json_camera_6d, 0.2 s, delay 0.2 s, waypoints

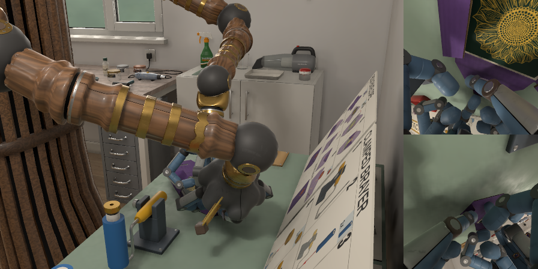R 40 159 871, -13 49 86, -19 -87 46, 11, tips 0 3 177, 34 0 133, 0 34 132, -34 0 132. L 6 151 913, -9 98 -16, 19 18 97, 15, tips 0 0 178, 34 0 132, 0 -34 132, -34 0 132. Base. Camera 475, -2 -94 -35
{"right": {"position": [0.040, 0.159, 0.871], "rotation": [-0.973, 0.100, -0.208, -0.188, -0.867, 0.462], "gripper": 0.011, "thumb": [0.000, 0.003, 0.177], "index": [0.034, 0.000, 0.133], "middle": [0.000, 0.034, 0.132], "ring": [-0.034, 0.000, 0.132]}, "left": {"position": [0.006, 0.151, 0.913], "rotation": [-0.978, -0.052, 0.200, 0.189, 0.177, 0.966], "gripper": 0.015, "thumb": [0.000, 0.000, 0.178], "index": [0.034, 0.000, 0.132], "middle": [0.000, -0.034, 0.132], "ring": [-0.034, 0.000, 0.132]}, "base": [0.000, 0.000, 0.000]}

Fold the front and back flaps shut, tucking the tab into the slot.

{"right": {"position": [0.040, 0.161, 0.875], "rotation": [-0.977, 0.092, -0.192, -0.176, -0.860, 0.480], "gripper": 0.011, "thumb": [0.000, 0.002, 0.177], "index": [0.034, 0.000, 0.132], "middle": [0.000, 0.034, 0.133], "ring": [-0.034, 0.000, 0.132]}, "left": {"position": [0.006, 0.155, 0.915], "rotation": [-0.980, -0.048, 0.192, 0.181, 0.174, 0.968], "gripper": 0.024, "thumb": [0.000, 0.009, 0.183], "index": [0.034, 0.000, 0.132], "middle": [0.000, -0.035, 0.132], "ring": [-0.034, 0.000, 0.132]}, "base": [0.000, -0.001, 0.000]}
